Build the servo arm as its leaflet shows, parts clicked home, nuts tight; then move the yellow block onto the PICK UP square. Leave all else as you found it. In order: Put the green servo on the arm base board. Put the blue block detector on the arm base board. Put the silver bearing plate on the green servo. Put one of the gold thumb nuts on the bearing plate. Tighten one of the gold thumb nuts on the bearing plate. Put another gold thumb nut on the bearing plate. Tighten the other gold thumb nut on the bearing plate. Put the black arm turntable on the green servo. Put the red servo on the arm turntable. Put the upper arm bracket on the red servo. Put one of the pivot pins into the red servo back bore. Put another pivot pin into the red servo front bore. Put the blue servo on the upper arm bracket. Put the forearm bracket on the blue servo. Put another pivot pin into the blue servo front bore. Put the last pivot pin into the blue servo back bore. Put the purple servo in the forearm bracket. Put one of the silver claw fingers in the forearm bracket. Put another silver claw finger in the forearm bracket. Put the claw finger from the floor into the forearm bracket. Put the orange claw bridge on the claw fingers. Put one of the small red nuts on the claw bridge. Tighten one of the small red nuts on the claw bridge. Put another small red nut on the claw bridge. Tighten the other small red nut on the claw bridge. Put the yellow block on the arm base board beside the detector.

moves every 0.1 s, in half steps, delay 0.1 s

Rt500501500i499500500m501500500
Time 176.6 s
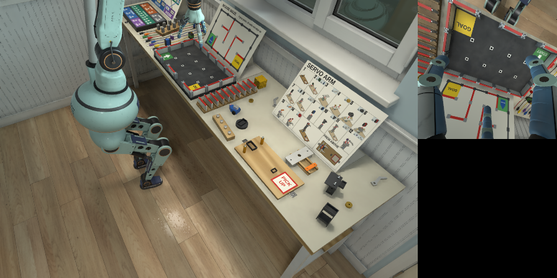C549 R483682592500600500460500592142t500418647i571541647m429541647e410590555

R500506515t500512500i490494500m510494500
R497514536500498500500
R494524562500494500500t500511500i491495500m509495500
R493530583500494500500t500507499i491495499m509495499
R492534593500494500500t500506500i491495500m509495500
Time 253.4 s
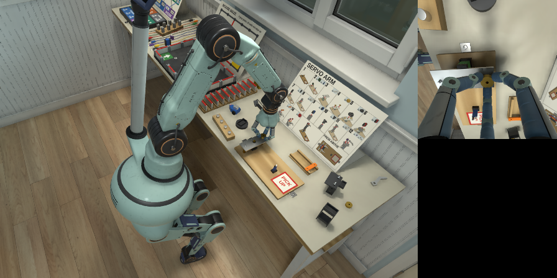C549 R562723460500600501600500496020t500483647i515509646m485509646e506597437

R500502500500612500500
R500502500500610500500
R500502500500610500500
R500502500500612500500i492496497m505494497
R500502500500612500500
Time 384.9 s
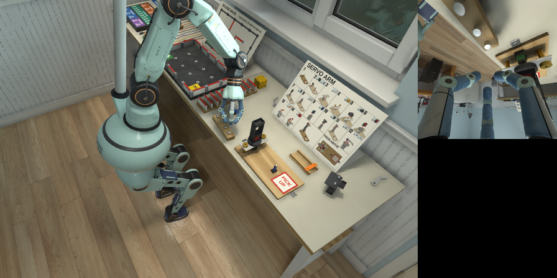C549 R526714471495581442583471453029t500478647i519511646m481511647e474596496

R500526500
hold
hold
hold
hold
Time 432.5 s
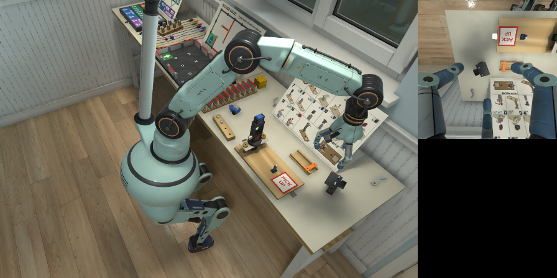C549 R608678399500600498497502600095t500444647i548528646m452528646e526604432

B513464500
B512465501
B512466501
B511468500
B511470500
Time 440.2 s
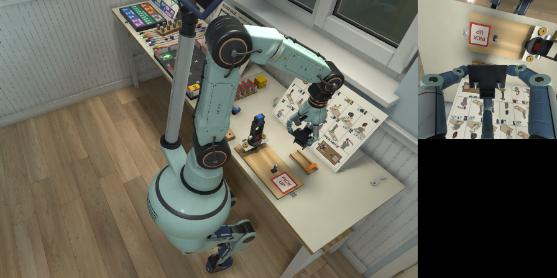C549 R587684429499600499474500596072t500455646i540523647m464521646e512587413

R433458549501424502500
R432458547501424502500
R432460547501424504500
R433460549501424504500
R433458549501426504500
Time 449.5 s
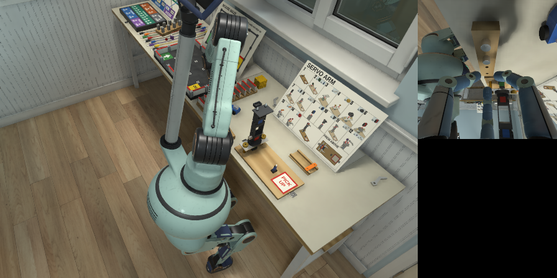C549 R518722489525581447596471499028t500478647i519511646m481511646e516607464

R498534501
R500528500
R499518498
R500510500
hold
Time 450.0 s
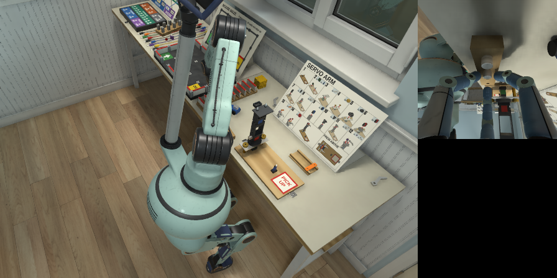C549 R517730489525581447596471499028t500478647i519511646m481511646e516611469

R500500500
Rt500505500i495497500m505497500
Rt500501500i498499500m502499500
Rt500505498i494496497m506496497
Rt500507497i492495496m508495496
Rt500504501i497498501m503498501
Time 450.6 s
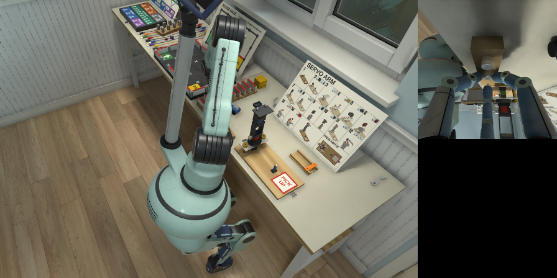C549 R517730489524581447596471499020t500482646i515509645m485509645e516611469

Rt500497501i504502502
Rt500496501m500500502
Rt500501500i499499500m500500499
Rt500507498i493496497m504497497
Rt500509497i489494496m507496496
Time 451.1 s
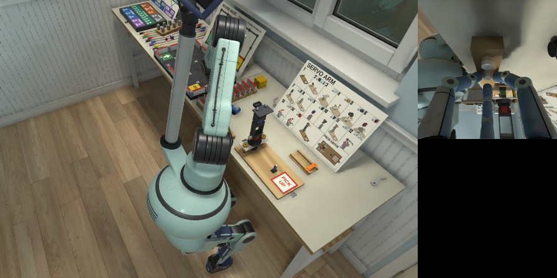C549 R517730489525581447596471499018t500482647i516509647m488507646e516611469

Rt500499500i500499500m498501501
Rt500502499i498496498m501500500
Rt500505498i495494497m503499499
hold
hold
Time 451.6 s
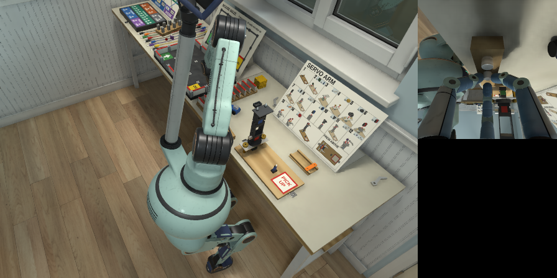C549 R517730489525581447596471499011t500484646i513509646m492505644e516611469

Rt500506498i495494497m502498499
hold
hold
hold
hold
R500480500
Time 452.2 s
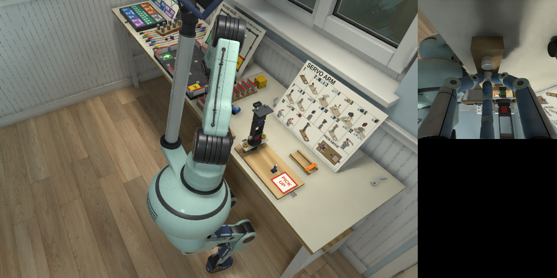C549 R517730489525581447596471499008t500485646i512509646m495503643e516611469

R500460500
R500450500
R504448501499498502500
R521456501496492516500i496492497
R540466504493484529500
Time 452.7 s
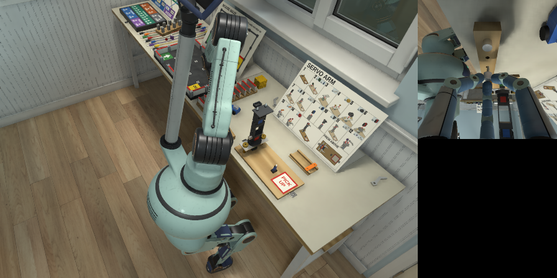C549 R518720489524582447596472500008t500485646i512509646m495503643e516606463

R562470506494476545500
R576470506493468558500
R586468504496464563500
R587468501499462566500
R583468492504460567500
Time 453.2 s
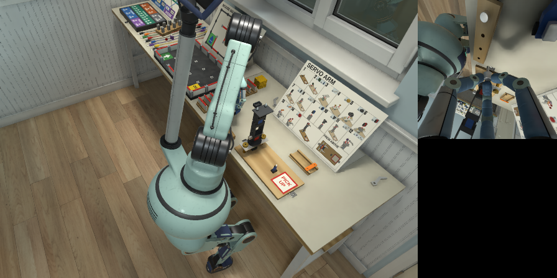C549 R534711490500584446596515524008t500485646i513508646m495503643e528604457

R576468482506460567500
R569468471510462566500
R566470459514464567500
R560470446516464568500
R554470438518466566500
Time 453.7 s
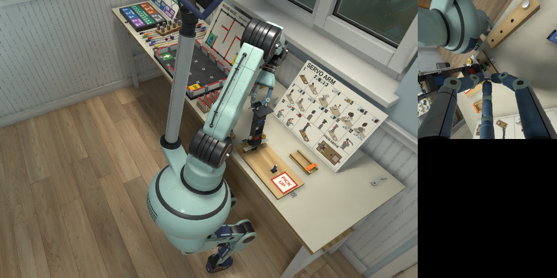C549 R554702484467577446555562556008t500485646i513508646m495503643e541607453

R548470433522468565500
R546470432525470562500
R536476443522476552500
R526484458515484539500
R510490475508490523500
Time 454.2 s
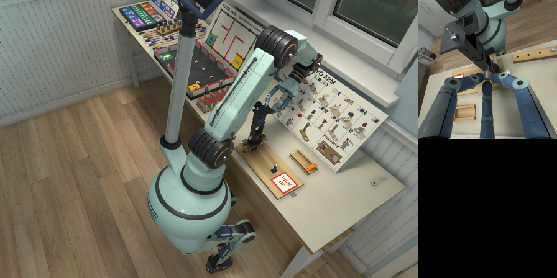C549 R566694467441561447497564577008t500485646i513508646m495503643e552610446

R498496484505494509500
R491498488
R490500492
hold
R498500501
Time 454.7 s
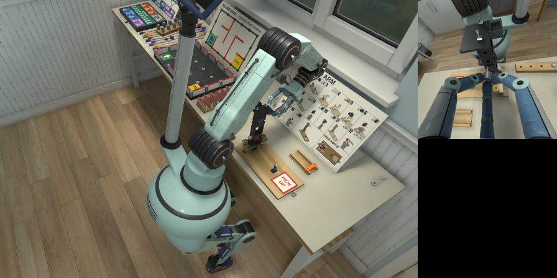C549 R566692462437557447487559579008t500485646i513508646m495503643e553609445

hold
hold
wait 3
R491500496500496494500
R486500493501492489500
R488500495502492491500
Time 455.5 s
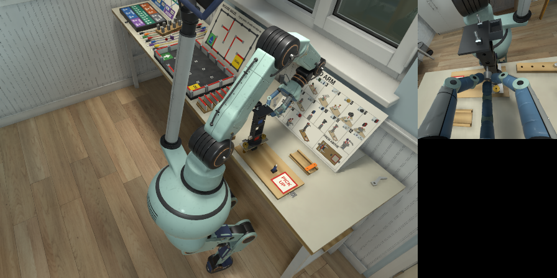C549 R565692462440559445487560579008t500485646i513508646m495503643e551608444

R496500499t500506497i497492497
R495500497
R493500496
hold
hold
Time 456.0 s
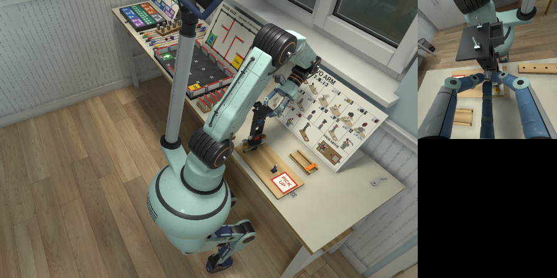C549 R563692461443561444486559579009t500485646i514508646m495503643e548606443

R500500500
hold
hold
Ri494493497
hold
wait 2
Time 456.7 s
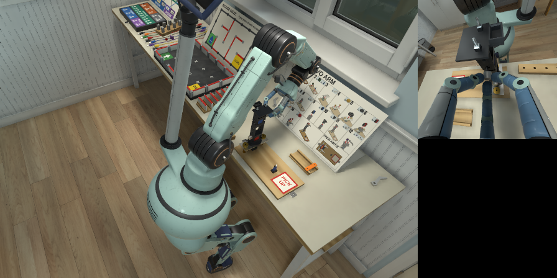C549 R563692461443561444486559579009t500485646i514508646m495503643e548606443

hold
R498502501
R496502499
R495500497
R495498497
hold
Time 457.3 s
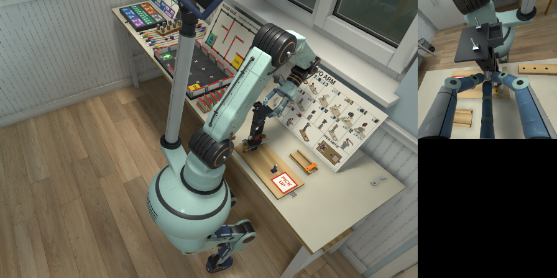C549 R562693461443561444486559579009t500485646i514508647m495503643e548606443

R498500499
hold
R499500498
hold
hold
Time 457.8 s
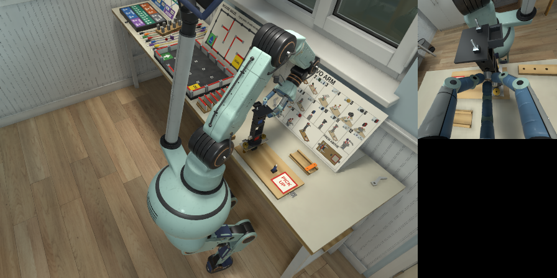C549 R562692460443561444486559579008t500486646i514508647m495503643e548605443

R497500497i492492495m502499499
R495498495t500510495i487489491m507497496
R492498494i486488491m507496495
R490500494t500511495i487487491m507496496
R490500494
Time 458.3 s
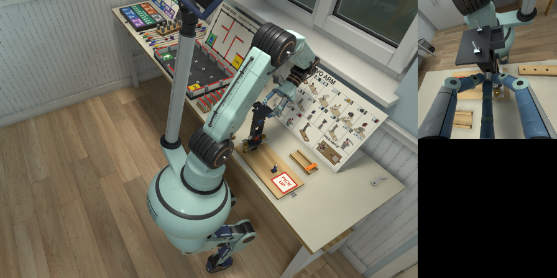C549 R561692460443561445486559579006t500486645i512509646m496502642e547605442

R488500493
R485500492
R483500492i489486491m509496494
hold
R488502493i490485492
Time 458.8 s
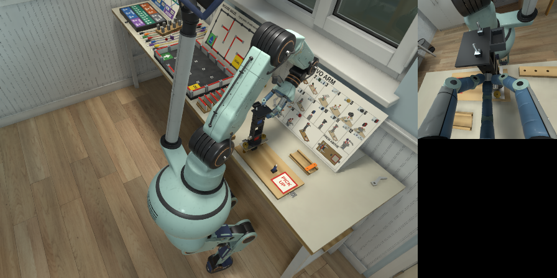C549 R560692459444561445486559579006t500487645i511510645m496502642e546604441

hold
R493502498t500508497i492488495m507497496
R496502499t500503499i497496499m502499499
R500502500t500499500i501501500m499501500
Rt500497500i503501500m497502500
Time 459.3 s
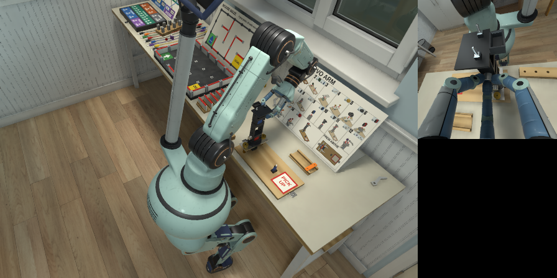C549 R560692459443561444486559579006t500486645i511510646m496502642e546604441

R498502501t500496499i503502499m496502500
R501502502t500496500
R503500503i502501500
R504500501i500499500
Ri501499501m494504502
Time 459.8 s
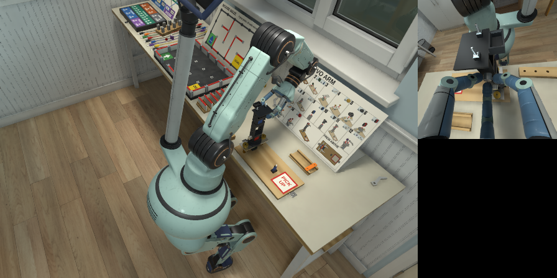C549 R560692459443561444486559579015t500482645i514512645m492504642e547604442

Rt500499501i502499501m492505503
Ri503499501m492505503
Rt500499501m494503503
hold
Rt500499500m498501501
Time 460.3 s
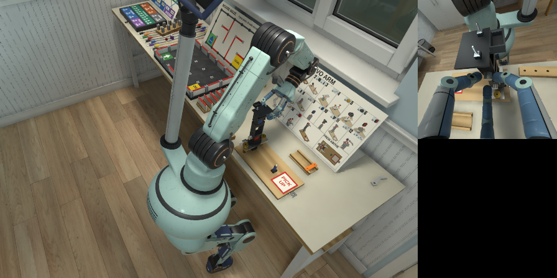C549 R560692459443561444486559579023t500480646i517510646m484509645e547604442

hold
R501498502i502500501
R513492509
R522484513
R517466510
R507444502
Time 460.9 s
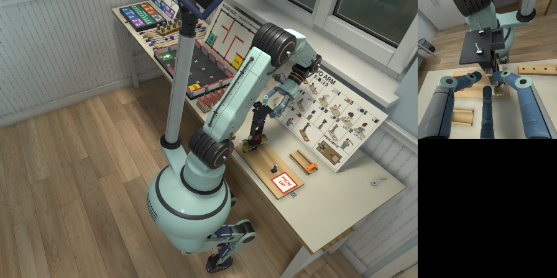C549 R563690461443561445486559579026t500479646i518510647m482510646e548605442

R508426492498502494500
R515416479494506487500t500498500i501501499m498501500
R528422459489512476500
R540436441485516467500i501501500
R547448436483518461500
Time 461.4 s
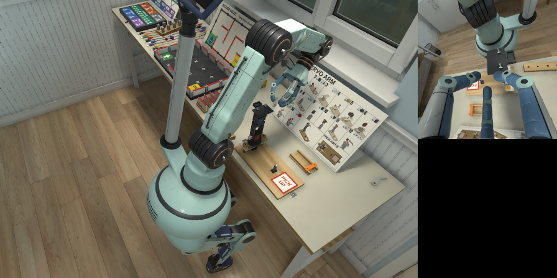C549 R569670455449566445500564577028t500478646i519511646m481511646e542599435

R547458437483518461500
R539468446487516468500
R527478462490512478500
R515490479494506487500
R505498495
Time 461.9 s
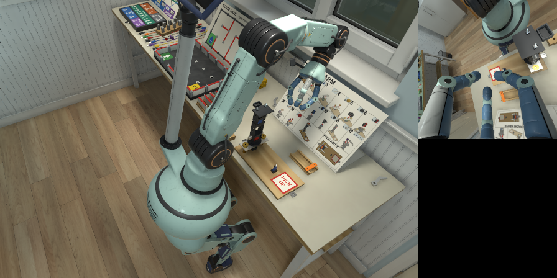C549 R579660441460573444530568567029t500477646i520511647m480511647e536594426

R500500500
hold
hold
B500501500
B499503500
B498506500
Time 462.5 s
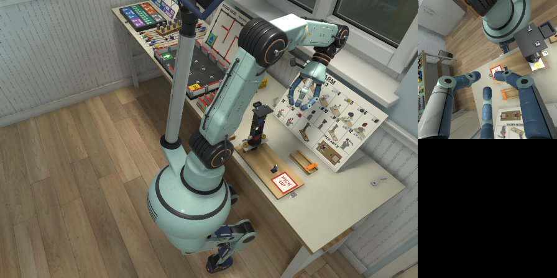C549 R580660441461573444531568567029t500477646i520511647m480511647e536594426

B497508500
B496510500
B495512500
B495515500
B494517501
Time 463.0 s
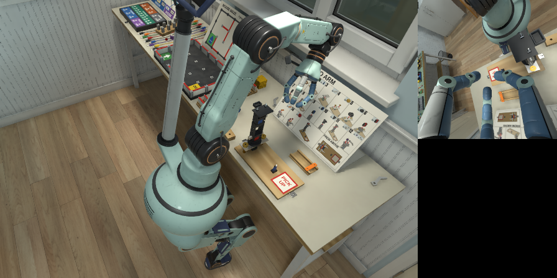C549 R576660445461573444531568567029t500477646i520511647m480511647e532594430

B493519501
B492521500
B492523500
B491525500
B491526501
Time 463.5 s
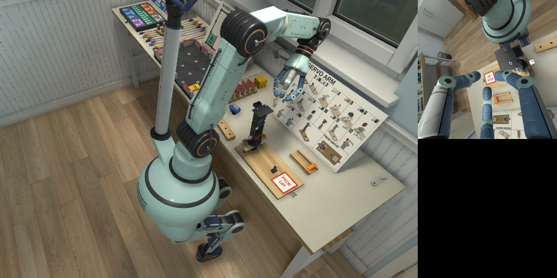C549 R567660454461573444531568567029t500477646i520511647m480511647e524594438

B490528501
B489529500
B489531500
B488532501
B488534501
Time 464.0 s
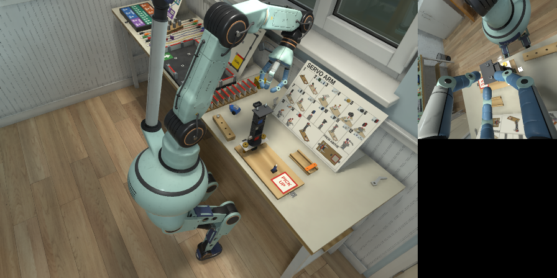C549 R555660466461573444530568567029t500477646i520511647m480511647e512594449

B487535500
B487536500
B487538501
B486538501
B486538501
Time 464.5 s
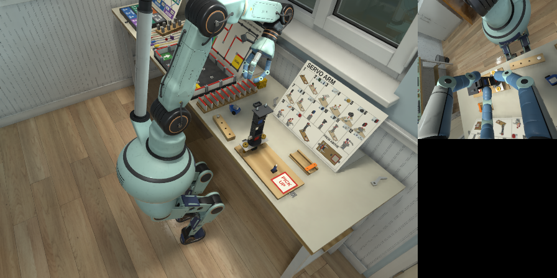C549 R542660479461573444530568567029t500477646i520511647m480511647e498594464

B486539501
B486540501
B485540500
B486540500
B486540501
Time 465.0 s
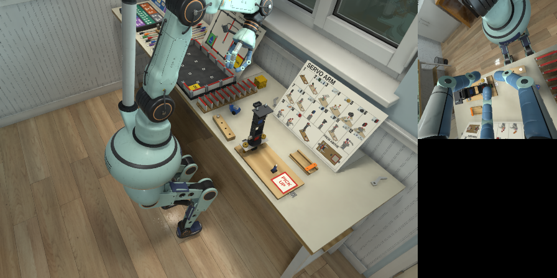C549 R525660496461573444530568567029t500477646i520511647m480511647e481594481

B486540501
B485540500
B485539500
B486539501
B487538501
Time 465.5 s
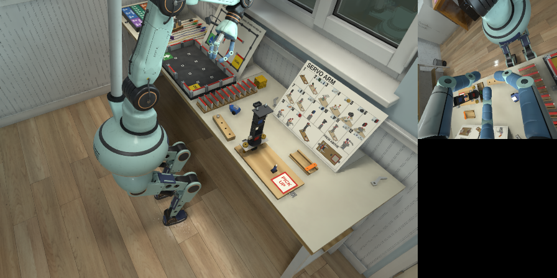C549 R509660512462573444530568567029t500477646i520511647m480511647e465594497

B487538501
B487536501
B486536500
B487535500
B488534501
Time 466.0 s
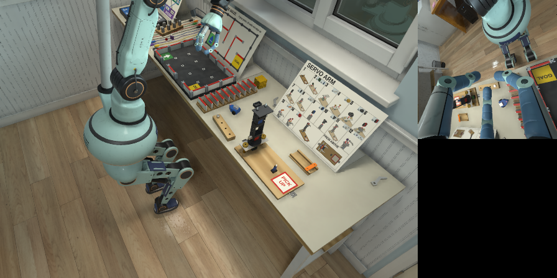C549 R492660529462573444530568567029t500477646i520511647m480511647e449594512

B489532501
B489531500
B489529500
B490528501
B491526501
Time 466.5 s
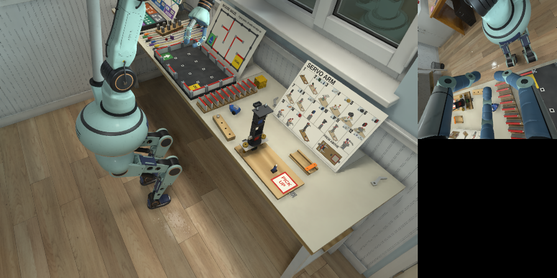C549 R480660541462573444530568567029t500477646i520511647m480511647e436594525

B491524500
B492522500
B493520500
B493518500
B494516500
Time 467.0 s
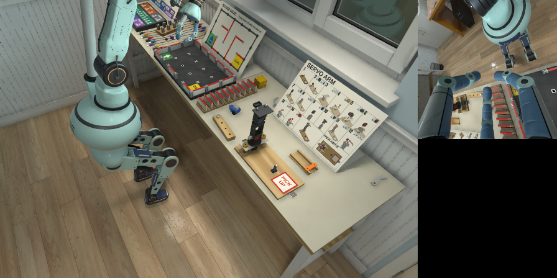C549 R469660551462573443530568568029t500477646i520511647m480511647e426594535

B495514501
B496512501
B497509500
B497507500
B498505500
